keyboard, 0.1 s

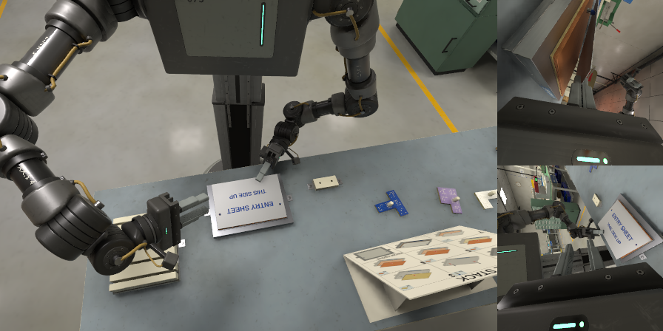R -105 591 243, 71 40 58, -8 86 -50, 26. L 39 838 443, -50 14 -86, 4 -98 -18, 0. Base. Camera 1717, 0 86 51, 100 0 0

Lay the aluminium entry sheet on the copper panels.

L> f1 x1
